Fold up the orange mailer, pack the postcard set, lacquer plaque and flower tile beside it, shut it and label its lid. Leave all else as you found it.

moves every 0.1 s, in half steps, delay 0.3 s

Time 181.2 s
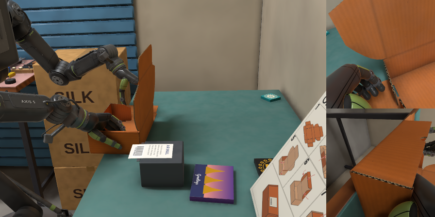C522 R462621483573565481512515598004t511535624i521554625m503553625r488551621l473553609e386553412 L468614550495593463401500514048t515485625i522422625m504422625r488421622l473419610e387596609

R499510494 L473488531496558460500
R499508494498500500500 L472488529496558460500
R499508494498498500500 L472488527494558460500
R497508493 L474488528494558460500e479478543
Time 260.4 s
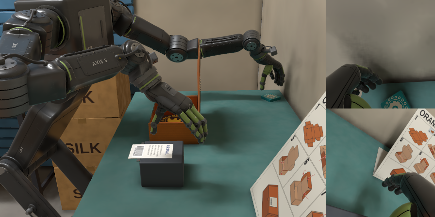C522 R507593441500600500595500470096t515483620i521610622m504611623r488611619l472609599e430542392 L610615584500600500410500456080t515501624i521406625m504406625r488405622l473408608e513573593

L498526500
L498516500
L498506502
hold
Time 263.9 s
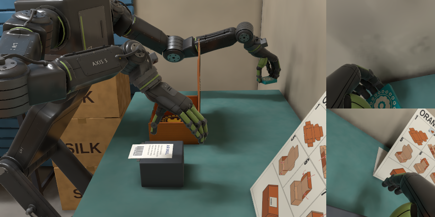C522 R507593441500600500595500470096t515483620i521610622m504611623r488611619l472609599e430542392 L601601582501600500403501474052t515487624i520419625m504420625r487420621l473412610e509573604

hold
hold
L498496502
B494497503
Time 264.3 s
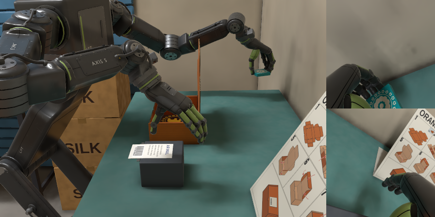C522 R507593441500600500595500470096t515483620i521610622m504611623r488611619l472609599e430542392 L597596580500600500401500484052t515487624i520420625m504420625r487420621l473412610e507573607

B483493509
B471488515
B460484519
B452480523
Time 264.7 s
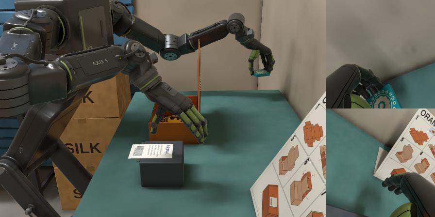C522 R505593442499600500596501471096t515483620i521610622m504611623r488611619l472609599e428542391 L592597583499600500402499482052t515487624i520419625m504420625r487420621l473412610e503573608

B446477526
B443475528
B443475528
B446476527
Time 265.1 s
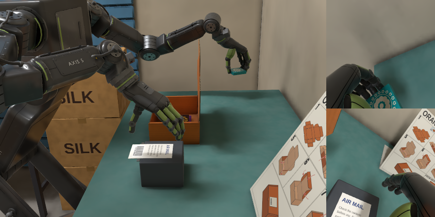C522 R488592445500600500597500477096t515483620i521610622m504611623r488611619l472609599e415542390 L567596592500600500403500476052t515487624i520420625m504420625r487420621l473412610e475573611

B450479525
Lt499471494i500516498 B457482521
B467486516
B478491511
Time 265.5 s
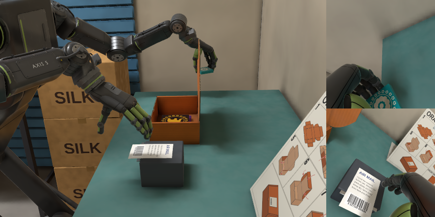C522 R469592447500600500599500485096t515483620i521610622m504611623r488611619l472609599e401542386 L535596599500600500405500468052t515487624i520420625m504420625r487420621l473412610e442573611

B490496505
hold
hold
hold
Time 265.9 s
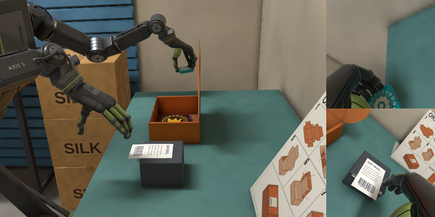C522 R460592448501600500599500489096t515483620i521610622m504611623r488611619l472609599e395542385 L520596602500600500406500465052t514487624i520420625m504420625r487420621l473412610e428573611

hold
hold
L473494460500506500500
L455498420500514500500
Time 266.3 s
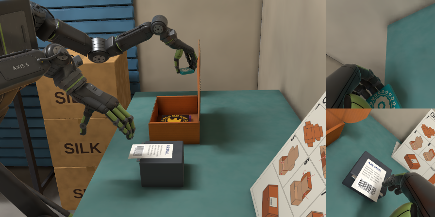C522 R461593448500600500599500489096t515483620i521610622m504611623r488611619l472609599e395542385 L522597602500600500406500465052t514487624i520420625m504420625r487420621l473412610e428573611

L445500404500518500500
L445498406500516500500
L452498403500516500500
L462500401500518500500
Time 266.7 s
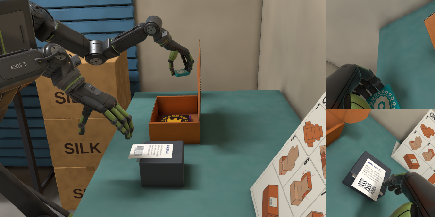C522 R461593448500600500599500489096t515483620i521610622m504611623r488611619l472609599e395542385 L514596589500600500404500473052t514487624i520420625m504420625r487420621l473412610e425577610

L477500398500518502500
L488502396500516502500
L494500393500516500500
L496502393500516500500
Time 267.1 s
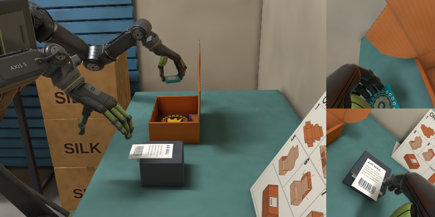C522 R461593448500600500599500489096t515483620i521610622m504611623r488611619l472609599e395542385 L506597564500600500401500487052t514487624i521420625m504420625r487420621l473412610e426581604

L498502394498518500500
L498502394498518500500
L498500394500516500500e528494438
L499500402500514500500
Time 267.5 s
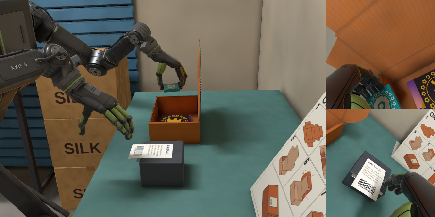C522 R461593448500600500599500489096t515483620i521610622m504611623r488611619l472609599e395542385 L506598543500600500400500498052t514487624i521420625m504420625r487420621l473412610e432583591

L499498441498510498500t502471494r501503500
L497498483
L497498504
hold
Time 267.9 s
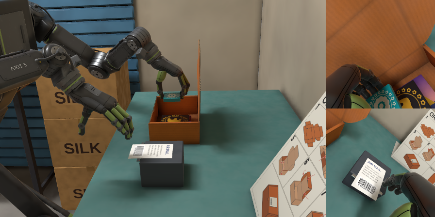C522 R461593448500600500599500489096t515483620i521610622m504611623r488611619l472609599e395542385 L506598524500600500400500508052t514487624i521420625m504420625r487420621l473412610e437582579

R500498502
hold
hold
L499498504
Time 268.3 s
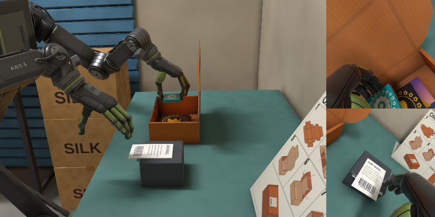C522 R461593448500600500599500489096t515483620i521610622m504611623r488611619l472609599e395542385 L506598524501600500400501508052t515487624i521420625m504420625r488420621l473412610e436582579

hold
hold
hold
L500530500
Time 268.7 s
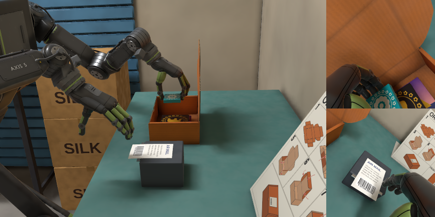C522 R461593448500600500599500489096t515483620i521610622m504611623r488611619l472609599e395542385 L506598524501600500400501508052t515487624i521420625m504420625r488420621l473412610e436582579

L502562498
L500568498
L500556500500500500500
L500542502
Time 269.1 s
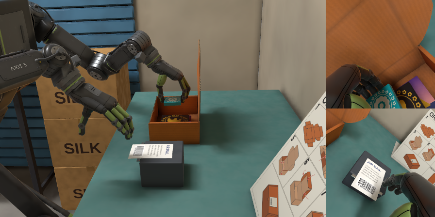C522 R461593448500600500599500489096t515483620i521610622m504611623r488611619l472609599e395542385 L506605524500600500400500508052t515487624i521420625m504420625r488420621l473412610e434585579

L500528502
L498516502
L498510502
hold
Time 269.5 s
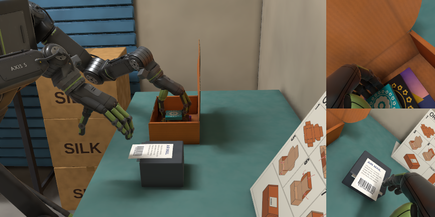C522 R461593448500600500599500489096t515483620i521610622m504611623r488611619l472609599e395542385 L507616523500600500400500508052t515487624i521420625m504420625r488420621l473412610e431588579

hold
hold
hold
Rt500501501i500499501m500499501
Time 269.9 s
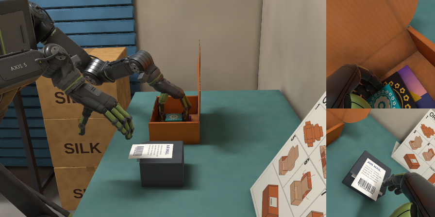C522 R461593448500600500599500489096t515483620i521610622m504611623r488611619l472609599e395542385 L507617523500600500400500508052t515487624i521420625m504420625r488420621l473412610e431588579

Rt500503502i500497502m500497502r500499501l500499501
Rt500504502i500496502m500496502r500497502l500498502
Rt500504502m500496502r500496502l500497502
Rl500497502
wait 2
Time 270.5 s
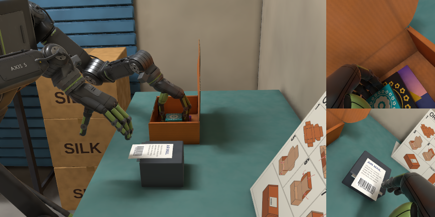C522 R461593448500600500599500489096t515487623i521607624m504608625r488608621l472607601e395542385 L507617523500600500400500508052t515487624i521420625m504420625r488420621l473412610e431588579

hold
R510502543500498498500t500517501i500488501m500488499r500488500l500491505 L498498502t501485498i500508499m500505499r500502500
R522506584499496496500 L498496502t500499500i500501500m500501500r500501500l500499500
R529506601499494496500t500514500i500487500m500489499r500488500l501491504 L502486502t500502500i500498500m500498500r500498500l500498499
R527506599499494496500t500512500i500488500m500488500r500488500l501490503e587524564 L501468504t500503500i500496500m500496500r500495500l500496499
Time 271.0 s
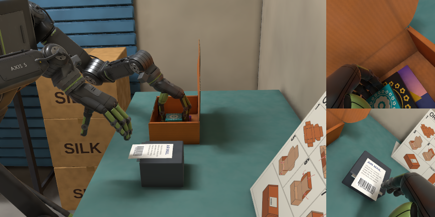C522 R462593451501600501599499489095t515492624i521602625m504603626r488604622l472603603e398543386 L506617523500600500400500508053t515487624i521419625m504420625r488420621l473412610e431588579

R526508597501494496500t500513500i500487500m500487500r500488500l500491502e580520571 L496448501t500509500i500490500m500490500r500490500l500492497
R526506597501494494500t500513500i500488500m500488500r500488500l500485501e573520573 L492434500i500492500m500492500r500493500l500495498
R524506596499494494500t500510500i500488500m500488500r500488500l500486501 L487430502t500504500i500497500m500496500l500499500
R526506597499494496500t500508500i500490500m500488500r500488500l500489500 L484430509498502500500l500503501
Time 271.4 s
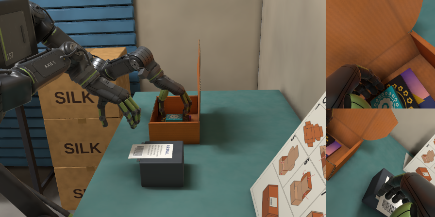C522 R468595472503600500600497494058t515512624i521584625m504586625r488586622l473588609e417549400 L507611524500600500400500508063t515492625i521414625m504414625r488414622l473407608e432587579

R526506597501496496500t500501500i500495500m500496500r500495500 L489434545487514491500
R526506597501496494500t500502500i500497500m500496500r500496500e547512583 L496438585477524483500t500499500e468496600
R526506597499494494500i500498500m500499500l500499500e541506583 L496438603471530480500l500501501
R526506597499494494500t501511498i500494499m500497500e534506586 L496436605469532480500
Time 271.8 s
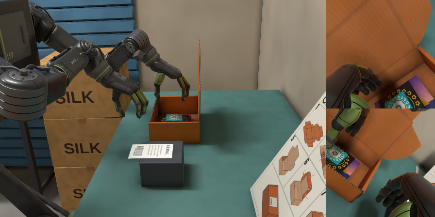C522 R475597493506600500600494498035t515522624i521571625m504572625r488573622l472573609e431554418 L505596527503600496401504512071t515496625i521411625m504410625r488411621l473408608e434584584

R526508595501494496500t500504499i500498499m500499500e528508587 L496438601469530480500
R525508592501494496500t500510498i500495499m500497500e522506586 L499438600469530480500l500499500
R525506591501494494500t499495501i500503501m500500501e517504589 L499438598469530480500
R527506591501494494500e511502588 L502438596469530480500
